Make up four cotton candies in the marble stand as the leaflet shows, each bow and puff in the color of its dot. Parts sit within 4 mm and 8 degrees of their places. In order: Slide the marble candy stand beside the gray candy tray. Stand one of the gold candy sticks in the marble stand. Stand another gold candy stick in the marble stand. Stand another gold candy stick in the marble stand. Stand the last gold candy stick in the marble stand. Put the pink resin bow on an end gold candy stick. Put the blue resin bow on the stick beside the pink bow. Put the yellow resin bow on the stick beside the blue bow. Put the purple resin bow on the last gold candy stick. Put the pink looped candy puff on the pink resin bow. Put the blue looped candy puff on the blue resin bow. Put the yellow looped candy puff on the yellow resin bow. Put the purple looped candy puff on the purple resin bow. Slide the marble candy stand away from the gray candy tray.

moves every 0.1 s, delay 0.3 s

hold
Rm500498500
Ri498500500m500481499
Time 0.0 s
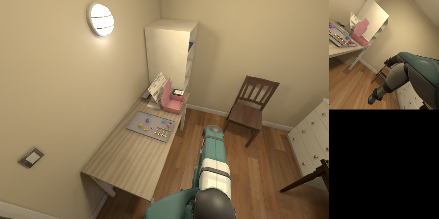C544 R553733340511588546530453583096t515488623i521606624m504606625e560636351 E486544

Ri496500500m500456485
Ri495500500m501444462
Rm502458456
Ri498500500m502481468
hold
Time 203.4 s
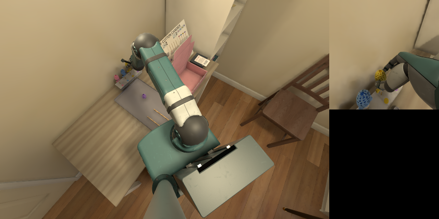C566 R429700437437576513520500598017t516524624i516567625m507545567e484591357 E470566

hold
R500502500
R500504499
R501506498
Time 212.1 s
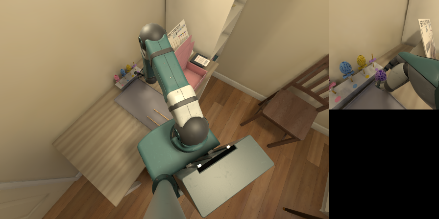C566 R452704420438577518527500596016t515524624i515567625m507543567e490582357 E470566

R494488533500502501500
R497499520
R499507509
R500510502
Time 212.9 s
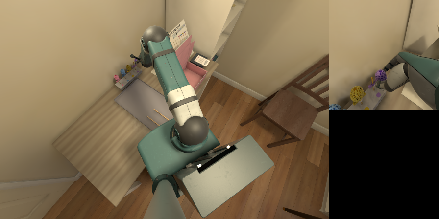C566 R447697444438576520530500595016t515524624i515567625m507543567e492586359 E470566

R493500503
R486500507500498500500
R481501510
R481502511500498500500
R487503508
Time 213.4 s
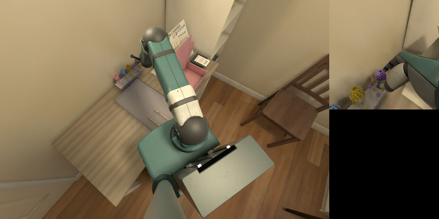C566 R445697444438576520530500595016t515524624i515567625m507543567e492587360 E470566

R493505503500499500500
R498504502
R500504501
R501504500
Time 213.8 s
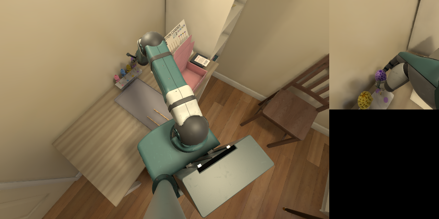C566 R438698448438576518527500596016t515524624i515567625m507543567e489592360 E470566

R501504500
hold
R500501500
hold
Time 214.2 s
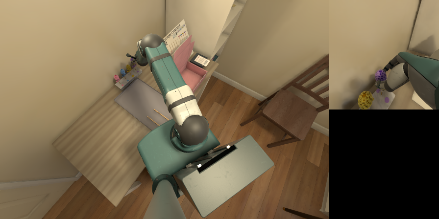C566 R438700449438576518527500596016t515524624i515567625m507543567e489594360 E470566

hold
R500502499
R501504499
R501507498
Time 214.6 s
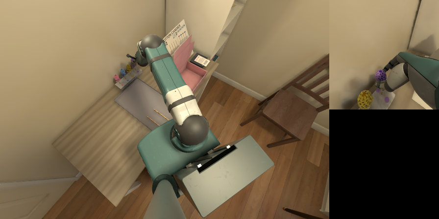C566 R438701449438576518527500596016t515524624i515567625m507543567e489595360 E470566

R500508498
R500507498
R500506498
R500506499
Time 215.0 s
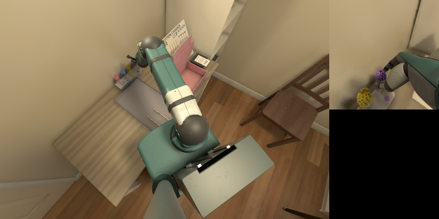C566 R438703448438576518527500596016t515524624i515567625m507543567e489596360 E470566

R500505500
R500503500t499505499m500501499
hold
hold
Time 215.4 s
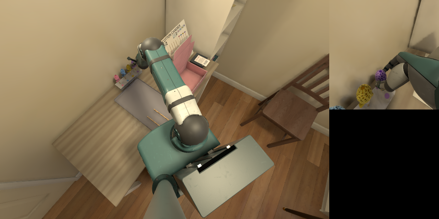C566 R438705448438576518527500596016t515524624i515567625m507543567e488598361 E470566

Rt500503500i501496500
Rt500501500i500499500
Rt501499500i500501500
Rt501497500i500503500
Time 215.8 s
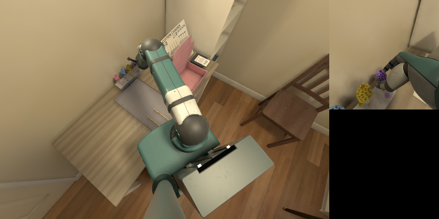C566 R438706448438576518527500596016t514524624i515567625m507544566e488599361 E470566

Rt500495500i500505500
Rt500491500i500510500m500499504
Rt500494500i500508500m499499505
Rm499500506
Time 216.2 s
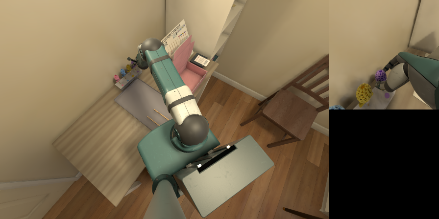C566 R438706448438576518527500596019t515522624i515569625m507544566e488599361 E470566

Rm500500504
Rm500500503
hold
hold
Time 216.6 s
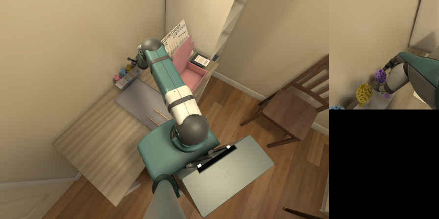C566 R438706448438576518527500596030t515516624i515577625m506543571e488599361 E470566

R509499497500501500500t500505500i500495500
R518497494500502500500
R522496493500502500500t500505500i500495500
R522495491501502499500t500501500i500499500
R514492486503498497500t501504499i501495499m500500499
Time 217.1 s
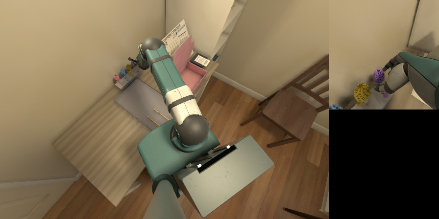C566 R439706447438576518527500596029t515516624i515577625m506543574e489598361 E470566

R501486480505494495500t500502500i500498500m500500501
R485482473508488491500t500502500i500496500m500501500
R472481469510484489500t500503500i500496500m500500497
R463483468510481487500t500500501i500501500m500500501
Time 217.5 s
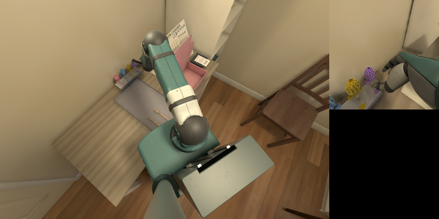C566 R448703442440577521527495596021t515522624i516571625m506543573e492591361 E470566

R460486468509480486500m500500501
R458489468509480487500t500499500
R456491467509480487500
R456496466508479486500
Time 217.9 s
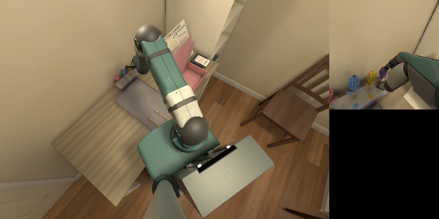C566 R436695429449584519500479598018t515523624i516569625m506543573e487582355 E470566

R456499466507479484500
R458505467506479483500
R461510468506479483500
R466517472505479482500
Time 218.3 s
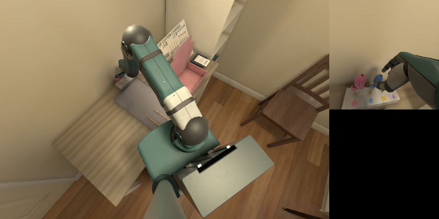C566 R419693414463591517466470589020t515523624i516571625m506544574e478578348 E470566

R471522477503480482500
R479522484501485484500
R487519490500489488500
R493511495500494494500
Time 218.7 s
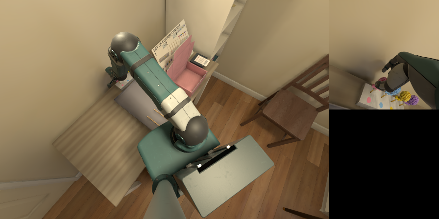C566 R404698402484597517432477570020t515523624i516571625m506544574e470579342 E470566

hold
hold
hold
hold
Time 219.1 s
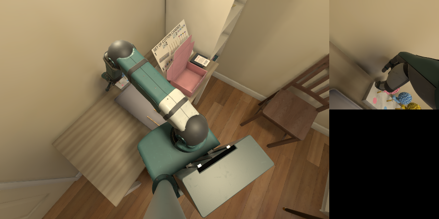C566 R400705398496599516421487559020t515523624i516571625m506544574e465585340 E470566

hold
R501500501
hold
R501500501
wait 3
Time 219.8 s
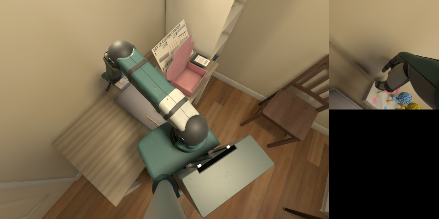C566 R400705398496599516421487560020t515523624i516571625m506544574e465585340 E470566

R500504500e500504500
R500512500e500512500
R500520500e500520500
R500525500e500524500
R500526500e499525501
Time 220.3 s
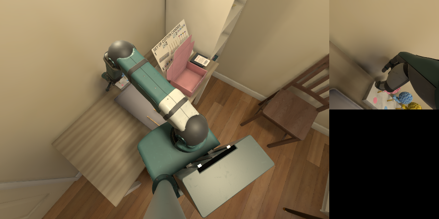C566 R400705398496599516421487560020t515523624i516571625m506544574e465585340 E470566

R500521500500500500500e500521500
R500520500e500520500
R501520500e500520500
R500516500e501517499
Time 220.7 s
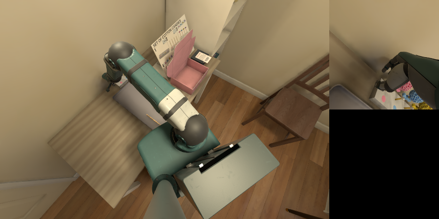C566 R400707398496599516421487560020t515523624i516571625m506544574e465586340 E470566

R500508500e501510499
R500502500
hold
hold
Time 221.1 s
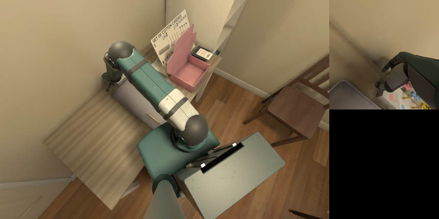C566 R400706398496599516421487560020t515523624i516571625m506544574e465585340 E470566

hold
R501501501
R505506505500501500500
R508512509500502500500
R508511510500502500500
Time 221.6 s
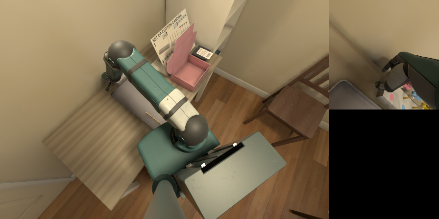C566 R400705398496599516421487560020t515523624i516571625m506544574e465586340 E470566

R508506508500502500500
R505501506
R504500505
R504500506501500499500
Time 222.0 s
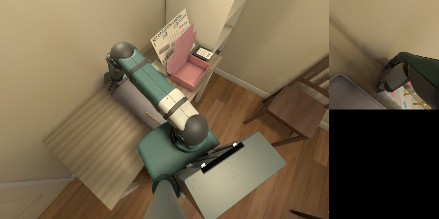C566 R403709401496599516422487561020t515523624i516571625m506544574e466589342 E470566

R507500508i499500500
R510500512502500499500t498500500
R513501515503500499500
R515500518503501499500t497499500i498500500
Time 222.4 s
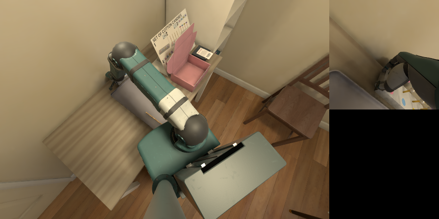C566 R404709404497599516423487562020t517522624i516571625m506544574e467589344 E470566

R517500521503501499500t496499500i498500500
R518501522504501498500
R519501522504500498500t495499500i498500500
R518500522504501498500i498500500
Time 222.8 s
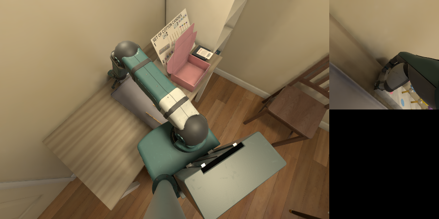C566 R408709408498598519422486562020t517523624i516571625m506544574e469590346 E470566

R518500522504501498500t494499500
R518500522504500498500
R518500522505501498500t493500500
R518500522505501499500
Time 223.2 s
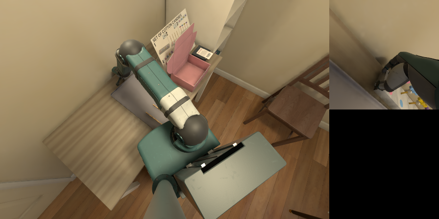C566 R415709417501597525423485561020t517522624i515571626m506544574e472591349 E470566

R517500522505501498500
R516501522504500498500t493500500
R516501521504500498500t492500500
R517501522505500498500i499501499
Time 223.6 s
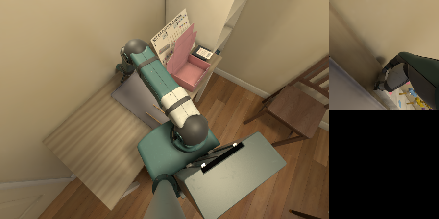C566 R421709426503595531423483561020t517522625i515571626m506544574e475593352 E470566

R518501522505500498500t491499499
R518501522504501498500i500501500
R517501522504501498500t491499499
R516500521505500498500t491499499
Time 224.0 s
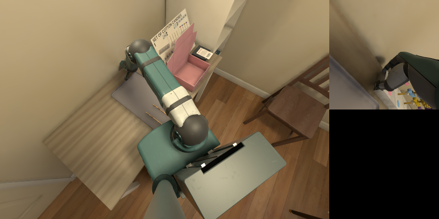C566 R427709434506593536422481560020t517523625i514571625m506544574e479595355 E470566

R516500521505500498500
R516500521505500498500
R516500522505500498500i500499500
R515500521505500498500
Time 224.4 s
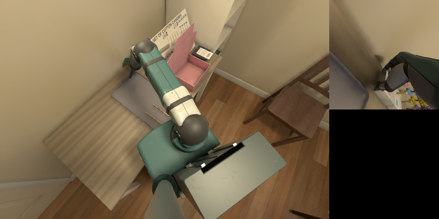C566 R434710443509591542423480560021t516522625i515572625m506544574e482598358 E470566

R515500520505500498500t492501499
R515500521505500498500
R515500522505500498500t493502499
R516500521505501498500
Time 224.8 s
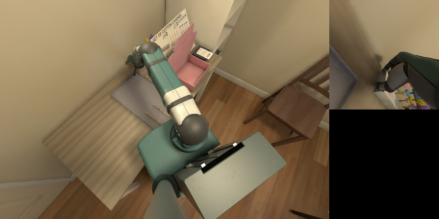C566 R441710451512587547422478559022t515521624i515572625m506544574e486602360 E470566

R516500521505501498500
R514499518505500498500t494502499
R511499515504500498500
R508499511503500499500t494502500
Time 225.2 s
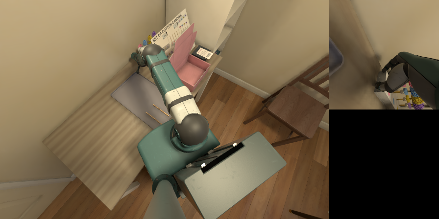C566 R447710460515584553423477559021t514521624i515571625m506544574e489607362 E470566

R506499509502500499500
R504499506t495501500
R502499504501500500500
R501499502
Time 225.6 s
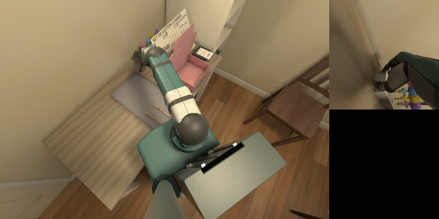C566 R451710466517581557422475558020t514522624i515571625m506544574e491611363 E470566

hold
R499499500t496501499
hold
Rt498500500
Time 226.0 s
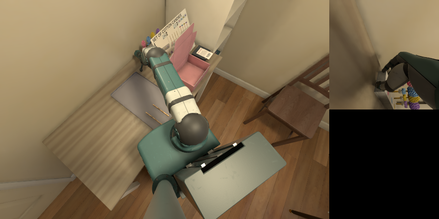C566 R452710467517580557423475558020t513523624i515571625m506544574e492612363 E470566

R500500502t499500500
R502500504501500499500t500500501
R504501506t501500500
R506501508502500499500
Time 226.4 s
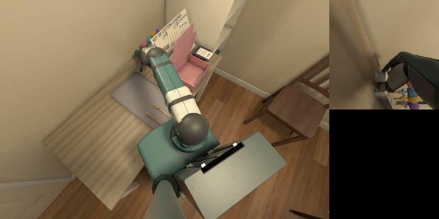C566 R452710467517580557422475558020t512523624i515571625m506544574e492612363 E470566

R507502509
R508502510502501500500t499499500
R508502510
R507502509501501500500
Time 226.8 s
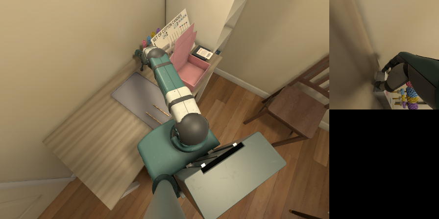C566 R453709469518579559422475557019t515523624i516571625m506544574e493613364 E470566

R506501506t498499500i499501500
hold
R503501502
R501501500
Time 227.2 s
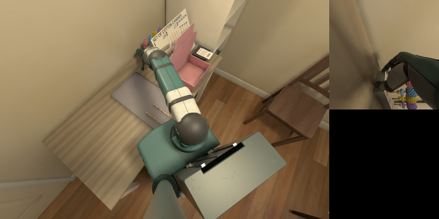C566 R455710472519578560423474558019t515523624i516571625m506544574e494616364 E470566

R499500496500499499500
R495498492
R494497493500499500500t501500500
hold
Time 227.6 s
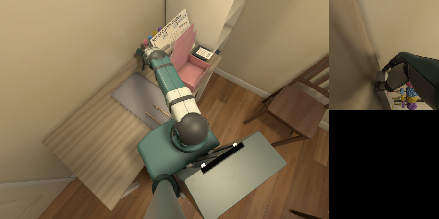C566 R455710472519578560423474558020t514523624i515571625m506544574e494616364 E470566

hold
R500500499t501500500
R497497496500499500500
R495493493
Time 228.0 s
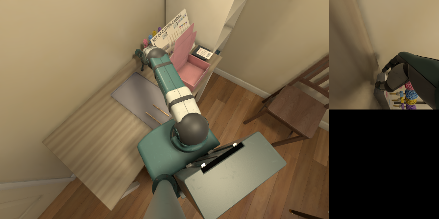C566 R454709470518577561422474556020t514522624i515572625m506544574e493613364 E470566

R494490491500499500500
R494488490
R494476491498500501500
R495463493496501502500
